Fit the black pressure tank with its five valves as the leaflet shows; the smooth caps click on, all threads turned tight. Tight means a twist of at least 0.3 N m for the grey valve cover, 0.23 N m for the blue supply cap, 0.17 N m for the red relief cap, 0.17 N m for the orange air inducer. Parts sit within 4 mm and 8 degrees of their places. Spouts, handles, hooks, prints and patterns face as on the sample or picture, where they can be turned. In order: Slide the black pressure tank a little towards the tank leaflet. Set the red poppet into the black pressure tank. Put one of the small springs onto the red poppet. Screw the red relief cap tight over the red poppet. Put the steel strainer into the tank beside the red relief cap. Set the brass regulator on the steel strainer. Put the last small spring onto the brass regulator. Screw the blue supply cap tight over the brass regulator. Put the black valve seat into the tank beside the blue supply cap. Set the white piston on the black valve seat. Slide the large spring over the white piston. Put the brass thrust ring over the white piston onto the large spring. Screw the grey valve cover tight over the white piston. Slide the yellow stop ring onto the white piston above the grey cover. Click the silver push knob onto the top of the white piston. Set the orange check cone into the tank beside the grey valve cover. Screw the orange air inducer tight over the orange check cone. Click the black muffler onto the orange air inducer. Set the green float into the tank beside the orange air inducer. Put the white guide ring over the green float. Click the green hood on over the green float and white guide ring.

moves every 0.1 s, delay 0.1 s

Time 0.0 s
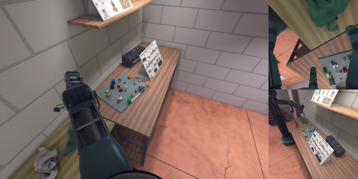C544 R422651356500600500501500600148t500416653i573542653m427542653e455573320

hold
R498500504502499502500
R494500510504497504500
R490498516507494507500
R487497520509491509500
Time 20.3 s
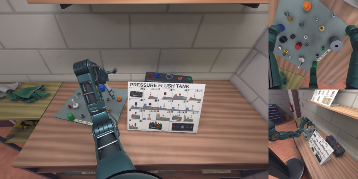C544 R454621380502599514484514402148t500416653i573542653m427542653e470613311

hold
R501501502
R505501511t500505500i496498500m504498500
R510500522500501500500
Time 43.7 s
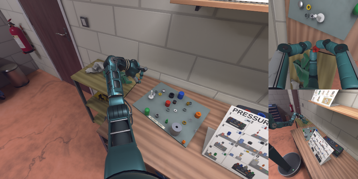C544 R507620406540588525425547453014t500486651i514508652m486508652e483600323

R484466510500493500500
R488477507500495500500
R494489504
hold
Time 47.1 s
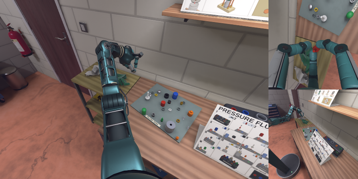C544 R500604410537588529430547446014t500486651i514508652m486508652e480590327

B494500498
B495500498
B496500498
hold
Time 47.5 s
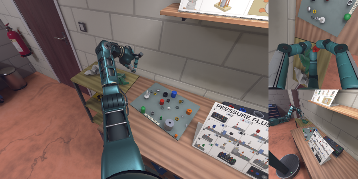C544 R500604410537588529430547446014t500486651i514508652m486508652e480590327

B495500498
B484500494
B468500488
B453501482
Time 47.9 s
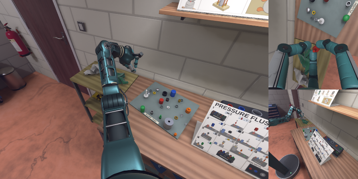C544 R500605410537589528430546445014t500486651i514508652m486508652e480590325

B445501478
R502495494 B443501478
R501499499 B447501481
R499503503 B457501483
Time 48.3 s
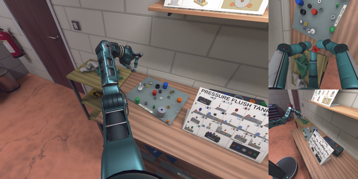C544 R500603411537588529430547446014t500486651i514508652m486508652e479590328

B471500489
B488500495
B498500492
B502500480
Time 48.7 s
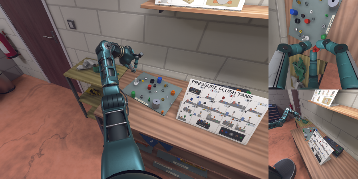C544 R500603411537588529430547446014t500486651i514508652m486508652e480590328

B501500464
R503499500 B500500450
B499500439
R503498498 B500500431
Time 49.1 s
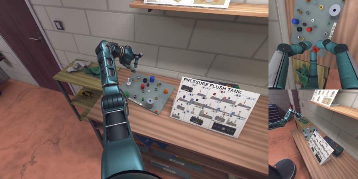C544 R500604410537588528430547446014t500486651i514508652m486508652e480590326

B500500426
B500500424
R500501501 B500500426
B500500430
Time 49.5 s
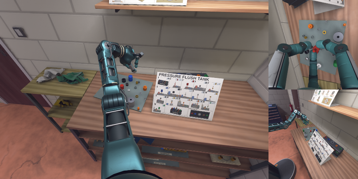C544 R500604410537588528430547446014t500486651i514508652m486508652e480590326

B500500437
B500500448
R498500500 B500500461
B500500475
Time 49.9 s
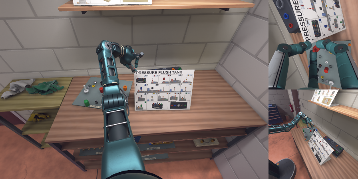C544 R500604410537589528430546446014t500486651i514508652m486508652e481590327

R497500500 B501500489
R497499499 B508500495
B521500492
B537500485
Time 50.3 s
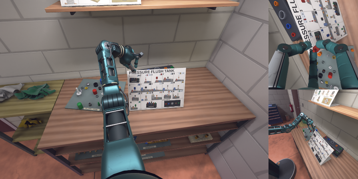C544 R500604411537588529430547446014t500486651i514508652m486508652e480590327

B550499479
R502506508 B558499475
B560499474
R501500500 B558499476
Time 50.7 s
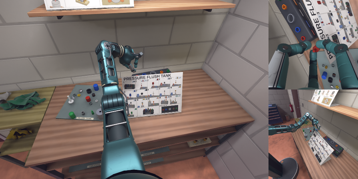C544 R500604410537588529430547446014t500486651i514508652m486508652e480590326

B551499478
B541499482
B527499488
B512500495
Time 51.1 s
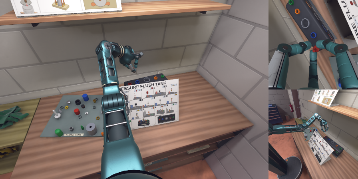C544 R500604410537589528430546446014t500486651i514508652m486508652e480590326

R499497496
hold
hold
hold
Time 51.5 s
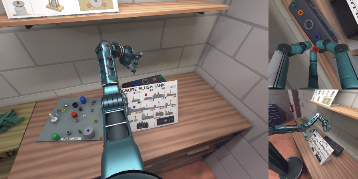C544 R500604411537588528430547446014t500486651i514508652m486508652e480590327

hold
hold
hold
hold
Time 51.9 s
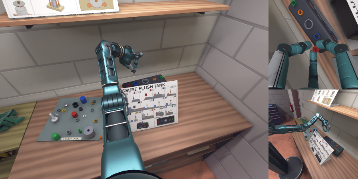C544 R500604410537589528430547446014t500486651i514508652m486508652e480590326

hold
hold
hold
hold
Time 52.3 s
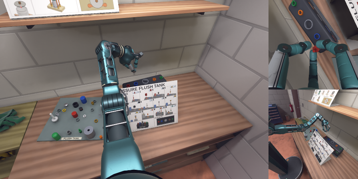C544 R500604410537588529430547446014t500486651i514508652m486508652e480590327

hold
hold
hold
hold
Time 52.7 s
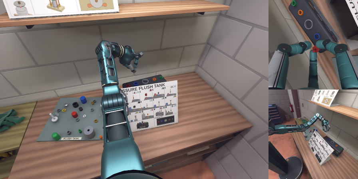C544 R500604410537588528430547446014t500486651i514508652m486508652e480590327

hold
hold
hold
R497506501500498500500
R493515503500497500500
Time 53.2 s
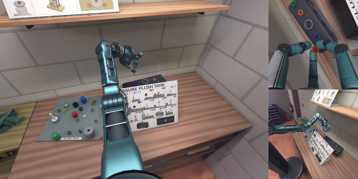C544 R499605411537588529431547445014t500486651i514508652m486508652e480590326

R488527505500495500500
R485536506500493500500
R484543506500492500500
R484543506500493500500
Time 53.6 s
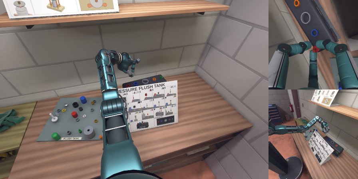C544 R494616413534588531435547440014t500486651i514508652m486508652e479595324

R485543506500493500500
R486540506501493500500
R489533504501495500500
R493523503500497501500
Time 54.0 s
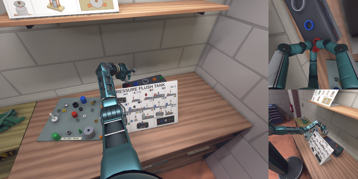C544 R488635415532588535442547434014t500486651i514508652m486508652e477602321

R497512501500498501500
hold
hold
hold
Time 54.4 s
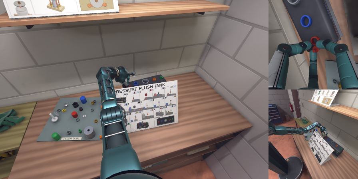C544 R487639416530588536443547433014t500486651i514508652m486508652e477603320

hold
hold
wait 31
R504503506
R508506511
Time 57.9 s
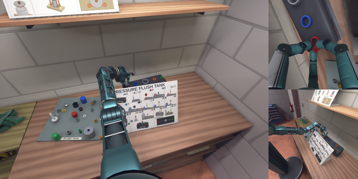C544 R487639416530588536443547433014t500486651i514508652m486508652e478603320

R508508511
R505509507
R502510503
R501510500
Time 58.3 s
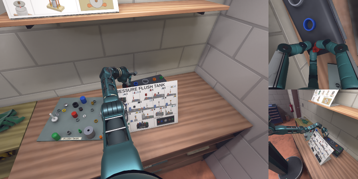C544 R490642420530589535443547433014t500486651i514508652m486508652e479597323

R500507499
hold
hold
hold
hold
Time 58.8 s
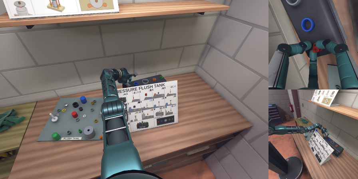C544 R490644420530588536443547433014t500486651i514508652m486508652e479597324

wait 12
Ri494497497m506497497
R500502500500501499500t500498500i497498498m503498498
Rt500494502i502501500m498501500
R500501500500501500500t500491502i505503501m495503501
Ri506503501m494503501
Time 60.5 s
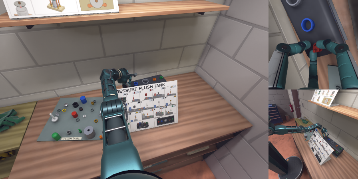C544 R490644420531588536442547433018t500483652i515509651m485508651e478596324

Ri506503501m494504501
R500501500500501500500i503501500m493504502
R499499500m493504502
R499490500i499500500m493504503
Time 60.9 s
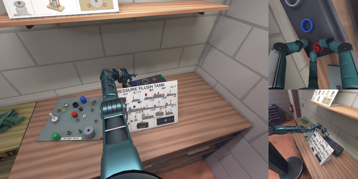C544 R490644420531588535441547434029t500477653i520512652m481511652e478596324

R498478500m499500500
R491473498500501500500m502499500
R480472494
R465477489500502500500
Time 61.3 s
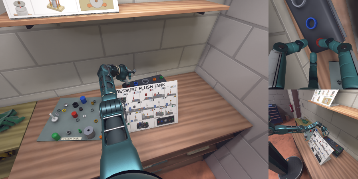C544 R487636419532588535441547435030t500477653i520511652m479512653e477595324

R454484484
R450491480499502500500
R451496476500502500500
R456501471500502500500
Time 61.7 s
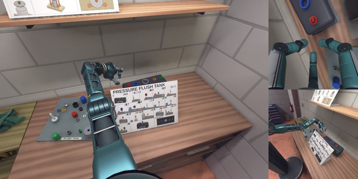C544 R466629411532588534439547436029t500477653i520511652m480512653e465592320

R460508465500502500500
R467514461499503500500
R473520457499503500500
R481525456500504500500
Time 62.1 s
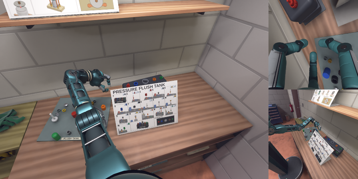C544 R453634397533588533437547438029t500477653i520511652m480512653e458599314

R487528455500505499500
R492530456499505500500
R496532456499505500500
R499535459500505500500
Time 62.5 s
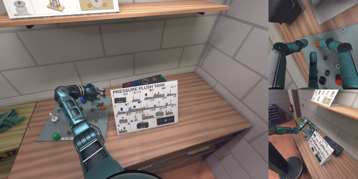C544 R447647376536588531433547443029t500477653i520511652m480512653e456617299

R500538462500505500500
R501543469499505500500
R502545477499504500500
R501539486499503500500
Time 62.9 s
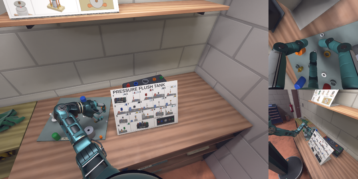C544 R447662364538588528429547447029t500477653i520511652m480512653e458625291

R501529493
R500515498500501500500
hold
hold
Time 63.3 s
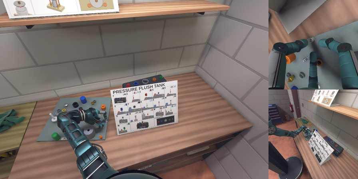C544 R447673361539588527428547449029t500477653i520511652m480512653e459627288

R500500500
R501501501
R507505505
R514509509
R515513509
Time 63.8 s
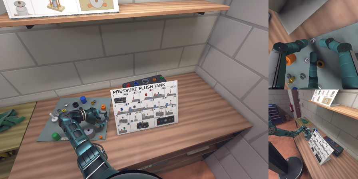C544 R450675363539588527428547449029t500477653i520511652m480512653e460627289

R511512507
R506508503
hold
hold
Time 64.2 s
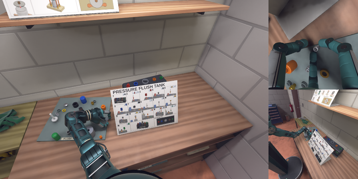C544 R453678364538588527428547449029t500477653i520511652m480512653e461628290

R500500500t500503500i498499500m503498500
Rt500505500i496498500m505497500
Rt500505500i496498500
Rt500505500i496498500m505497500
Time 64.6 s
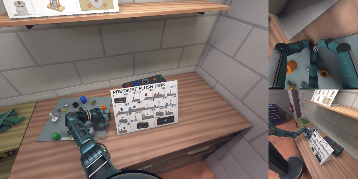C544 R453678364538588527428547449023t500481653i517510652m483510653e461628290

Rt500505500i496497500m505497500
Rt500505500i496497500m505497500
R500500500t500505500i495497500m505497500
R500498500t500501499i497498498m504498498
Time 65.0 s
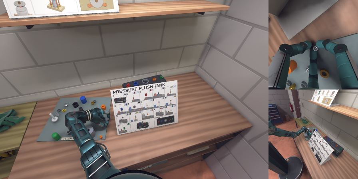C544 R453678364538588527428547449013t500487653i514508653m487507654e461628290

R500488500t500503498i493496496m507496496
R500475501500499500500t500503498m508496495
R500461502500498500500i493496496
R500452504500497500500t500501499
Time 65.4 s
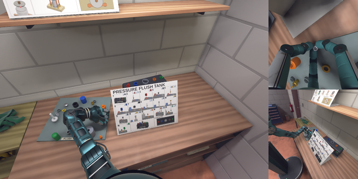C544 R453671365538588528429547448008t500490651i513508653m489506653e462628290

R498448510500496500500
R497449516500495500500
R496454525500493499500
R496459534500491499500
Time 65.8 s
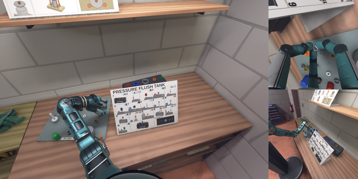C544 R452650370536588530432547443008t500491650i513508652m489506652e460626293

R498467543500490500500
R500475548500490500500
R507479550500490500500
R514482549501491500500
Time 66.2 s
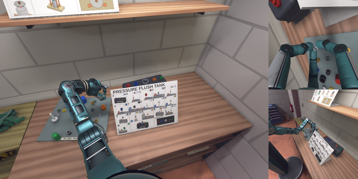C544 R452637388532588534441547434008t500491650i513508652m489506652e459615303

R524485545501492501500
R533489540501493501500
R542493534500494501500
R547497527500494500500
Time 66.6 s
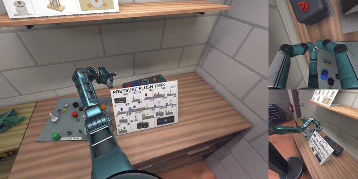C544 R463631406528588537448547428008t500491650i513508652m489506652e464606314

R550501521501494500500
R549506515501495500500
R537511509501496500500
R523515505
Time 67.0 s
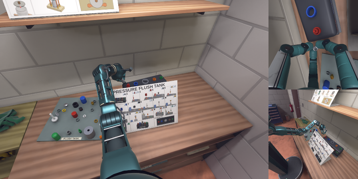C544 R483632414525588540454547425008t500491650i513508652m489506652e477608317

R510511502500499500500
hold
R500500500
hold
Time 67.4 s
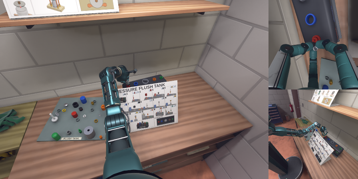C544 R487635415524588540455547424008t500491650i513508652m489506652e481610317

R501500501
R503502507
R506505513
R505507512
R503509508
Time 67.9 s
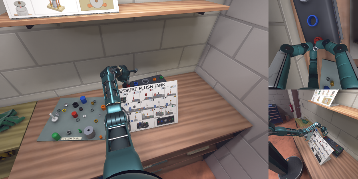C544 R488636418524588540455547424008t500491650i513508652m489506652e481608319

R501511503
R501511501
R500507500
hold
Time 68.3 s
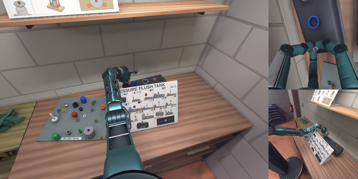C544 R489641420524588540455547424008t500491650i513508652m489506652e482606320

hold
R500500500t500498500i495497497m504498497
Rt500489502i503502499m495503499
Rt500480502i512507500m486508500
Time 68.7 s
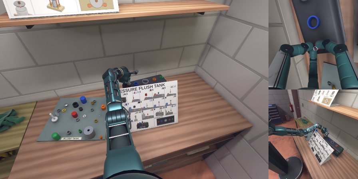C544 R489641420524588540455547424008t500490650i513508652m489506652e482606319

R500500500500501500500t500480502i515509501m483510501
Rt500487501
hold
R500500500500501500500
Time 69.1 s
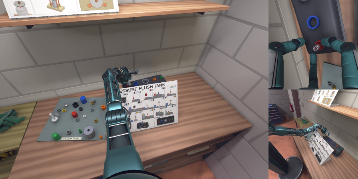C544 R489641420525588540454547424045t500469652i526515653m474515653e482606320

R500499500
R500495500
R500489500
R500478500
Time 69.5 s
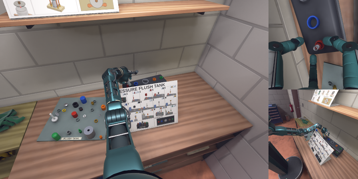C544 R489641420525588540454547425050t500467653i529517653m471517653e482606320

R499471500501500501500
R496476500502502505500
R491488501504504510500
R485492503506506516500
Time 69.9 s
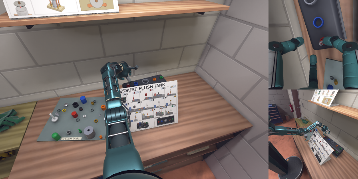C544 R488631420523588541452547426050t500467653i529517653m471517653e481604321

R480491505508507521500
R475486506510509526500
R471483506511511531500
R469479507511511533500
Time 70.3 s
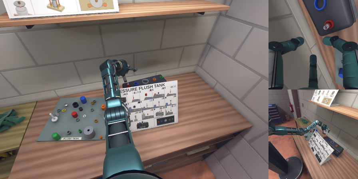C544 R480627422502587550432538437050t500467653i529517653m471517653e481603321

R469477507510511534500
R471476506509511533500
R473475505509511533500
R474474505508511534500
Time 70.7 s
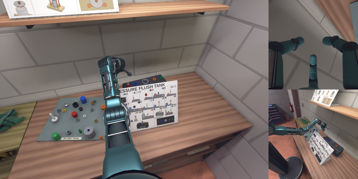C544 R466617426472571565412508454050t500467653i529517653m471517653e481603321

R475473504507511535500
R478473503506511534500
R481475502505511533500
R483476502503511533500
